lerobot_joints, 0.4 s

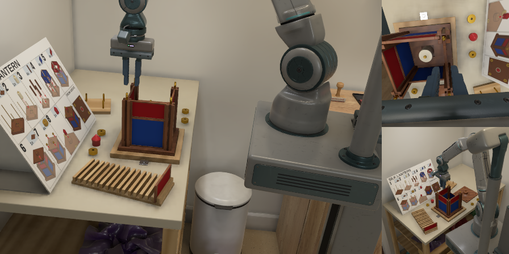R joints 24 27 27 112 -17 45 -85, 522 -18 202, 1 0 -100, 99 13 1, 19. Torso joints 549. Base. Camera 170 1045 619, 14 -89 -44, -98 -20 8
{"j1.pos": 24.2, "j2.pos": 26.6, "j3.pos": 27.2, "j4.pos": 111.8, "j5.pos": -16.6, "j6.pos": 45.0, "j7.pos": -85.4, "grip.pos": 17, "t1.pos": 549.5, "forward.pos": 0.0, "left.pos": 0.0, "turn_left.pos": 0.0}

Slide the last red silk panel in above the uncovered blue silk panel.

{"j1.pos": 16.1, "j2.pos": 20.2, "j3.pos": 28.6, "j4.pos": 121.3, "j5.pos": -14.2, "j6.pos": 41.7, "j7.pos": -70.9, "grip.pos": 17, "t1.pos": 549.4, "forward.pos": 0.0, "left.pos": 0.0, "turn_left.pos": 0.0}
